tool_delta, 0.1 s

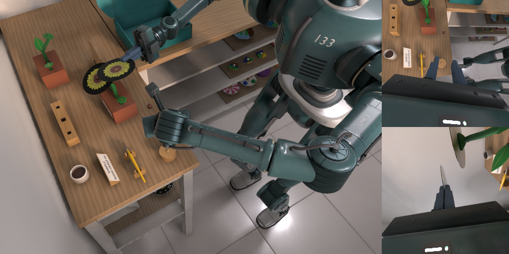R -205 699 735, -63 -3 -78, 17 97 -17, 1. L -72 688 498, -16 76 63, 97 0 25, 30. Base. Camera 1755, 0 82 57, 100 0 0

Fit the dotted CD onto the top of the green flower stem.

R552477495499506502499 L500500500500500500500 B500500500
